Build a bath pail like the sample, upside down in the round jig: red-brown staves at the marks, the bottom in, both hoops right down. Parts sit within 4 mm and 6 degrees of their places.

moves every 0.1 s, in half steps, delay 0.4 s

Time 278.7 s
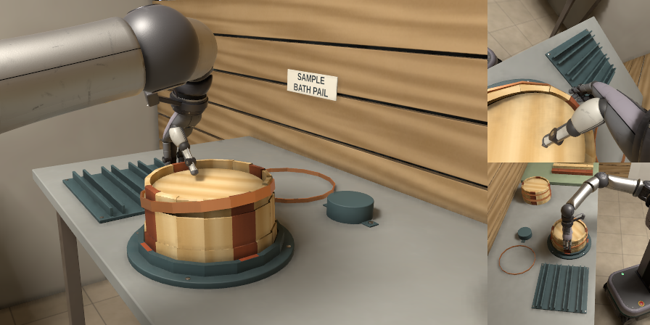C517 R471570461521592467450538578081t513489603i518590604m503589605r489590602e474510386

R505498491
R506500489i499498501
Ri499497501m500498501r500499500
Rm500497501
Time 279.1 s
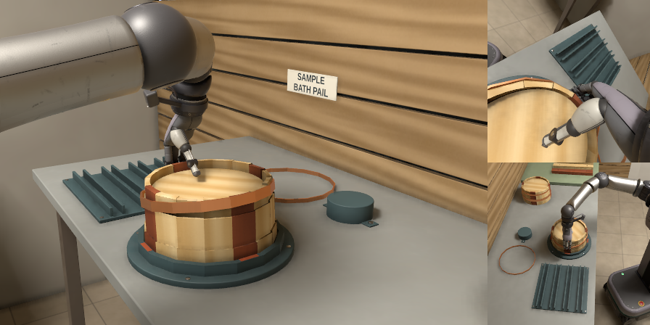C517 R472570460522591466451541577081t513489603i518591603m503591605r489591602e474510385

Ri499495502m500496501r500498500
R503500497
R497500503m500495501r500498501
R494500508502500501500i500494502
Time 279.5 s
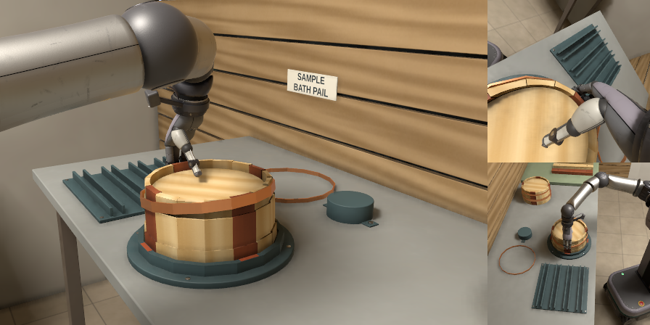C517 R473570459522591466450540577081t513489603i518592603m504592605r489591602e475509384

R492494507509500505500
R495488503518500512500
R497482500527500517500m500501500r500501500
R497482497531500519500
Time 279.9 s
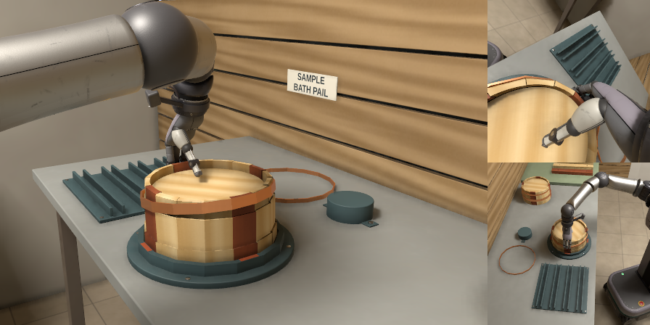C517 R472570459522591466450541577081t513489603i517590604m504590605r489590602e474510385

R498486496524500514500i500502499m500502499
Ri500503499
hold
hold
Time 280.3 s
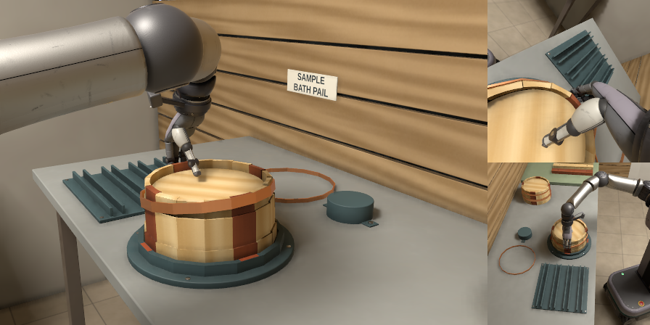C517 R472569461515596477448528581081t513490603i517586605m504588606r489590603e478511379

Ri500501500
hold
hold
hold
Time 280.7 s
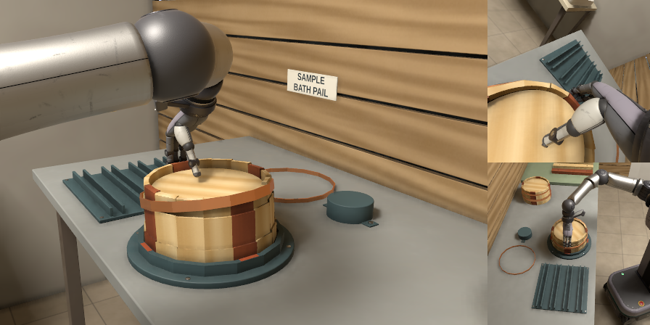C517 R472568460510598485447518583081t513490603i518589604m504589605r489590602e479511376

R496502505489500494500
R494508508482500488500
R491512511475500483500
R488512511474500482500
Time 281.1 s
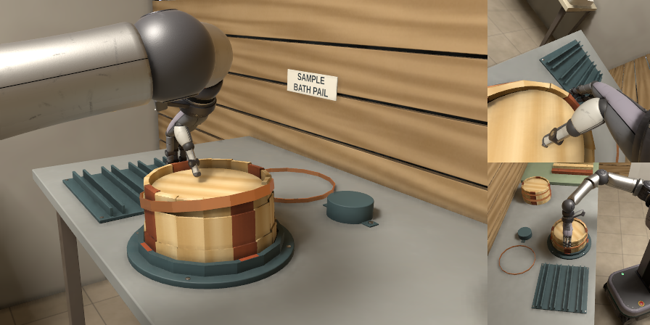C517 R472568460510598485447518583081t513489603i518589604m504589605r489590602e479511376

R489512507473500483500e469502552
R493510502474500484500
R498508496483500489500
R502502491
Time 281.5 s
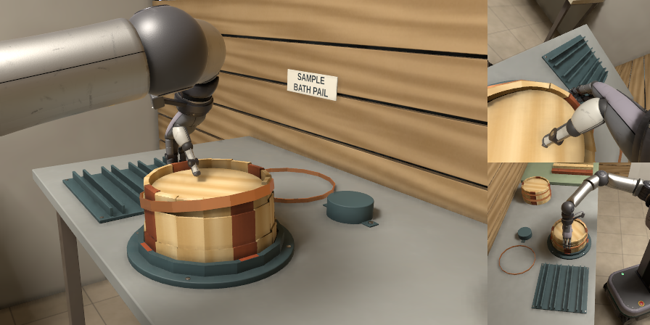C517 R471569461517595474448531580081t513489603i518589604m504589605r489590602e475510384

R506498489
R506498489502500501500
R506498489
R507498488
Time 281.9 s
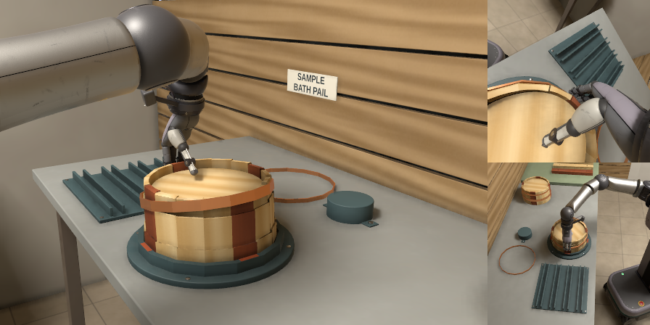C517 R471571461524589462451545575081t513489603i518589604m504589605r489590602e472510389

R508498486503500500500i500498501
R510498485m499498501r500499500
R513500484i500496501r500498500
R513500484500502500500i500495502m499496502
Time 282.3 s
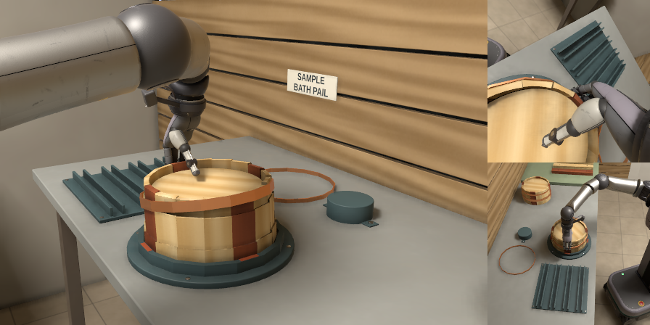C517 R472571460524589462451545575081t513489603i518591604m504591604r489591602e473510387

hold
Ri499495502m500495501r500497501
Rm500494501
Ri499493502m500494501r500496501
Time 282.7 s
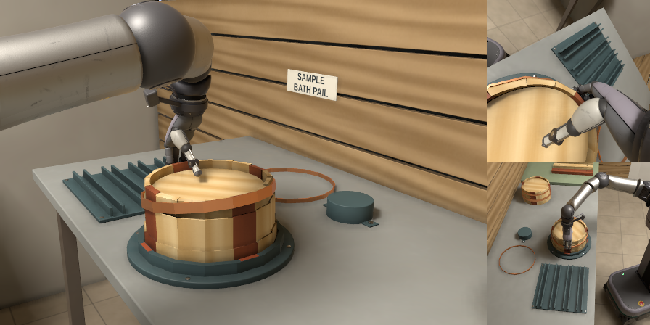C517 R473571458524590464451543575081t513489603i518591603m503592605r489591602e474509385

Rm500494501
Ri499493502
Rm500494501
Rm500493501
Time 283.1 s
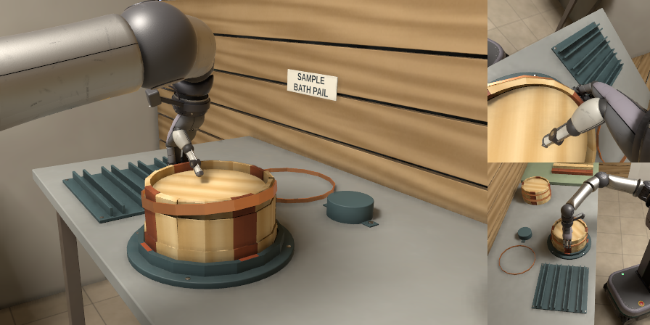C517 R473570458523590464451543576081t513489603i518591603m503592605r490591602e475509384

Rr500497501
Ri500493502
Rr500496501
hold
Rm501493501
Ri499493502
Rr500497501
Ri499493502
Ri500492502r500499501
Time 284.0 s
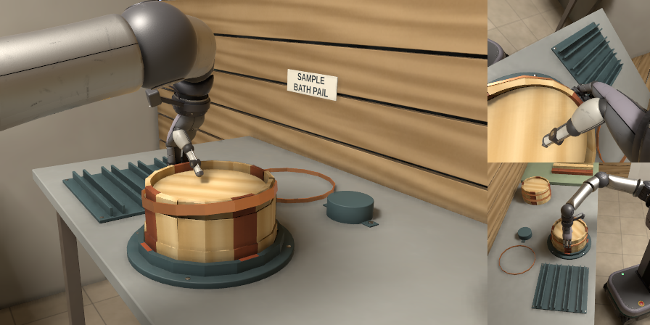C517 R473570458523591464451543576081t513490603i518589604m503590605r490590602e475509384

Ri500491502m500495501
Ri500490502
Ri500489503
Ri499488503
Ri499487503r499500500
Rm500496501
Rm500497501r500501500
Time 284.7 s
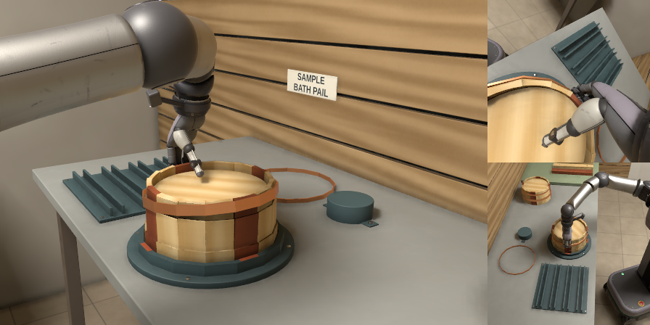C517 R474570458523590464451543576081t513490603i517587605m503588605r489589603e475509384

Ri500488502r501501499
hold
Rm500498501
Rr500501500
R503502493
R498502499
R492502507m500498500
R486500514502500501500
R482496519506500505500m500501499
R488484511517500511500m500503499
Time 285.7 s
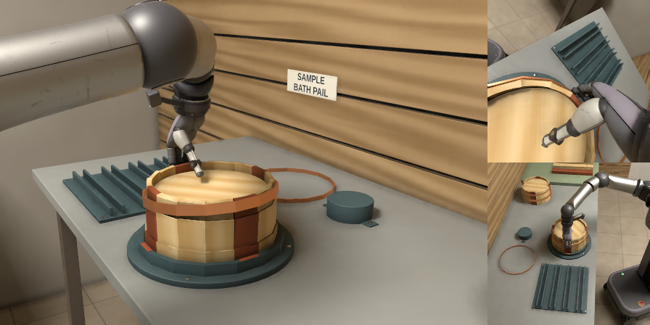C517 R474570458523590464451543576081t513490603i517586605m503588606r490590602e475509384

R496472499529500518500
R503464490537500522500
R507460485540498524500i500501500
R509460476537492524500i501511499
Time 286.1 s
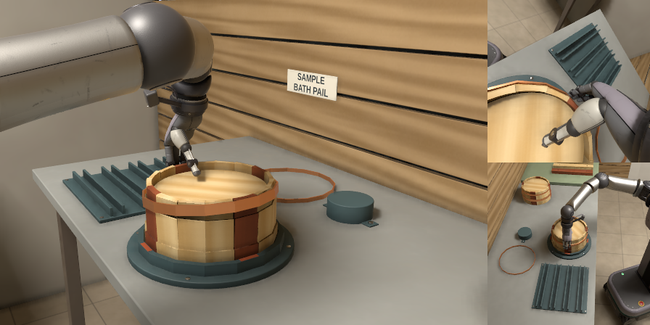C517 R471570461521592467450539578080t513490603i517577607m503588606r490590602e474510386

R513462464532484523500i501513498
R533472449525476517500i500511498
R556482437514470511500e519532444
R575492429508466506500
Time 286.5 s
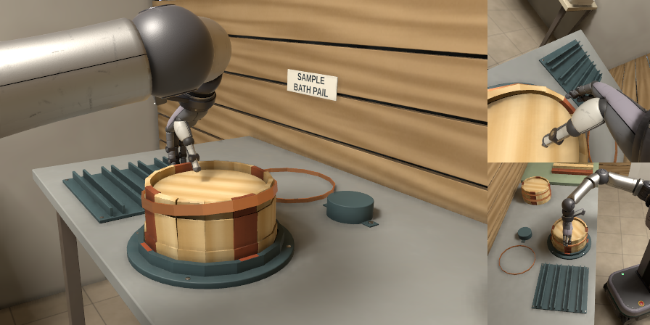C517 R472564460507599489445513583081t513490603i517578607m503590605r490590602e481511373

R583498425502466504500
R586498425502464501500
R580498429502466501500
R556498450500476500500
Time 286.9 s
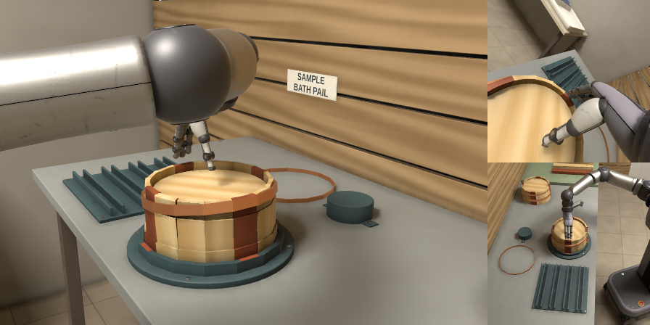C517 R481560450499600501432499573081t513490603i517588605m503590605r490590602e484516362

hold
R506498492
hold
R497498500500500500500
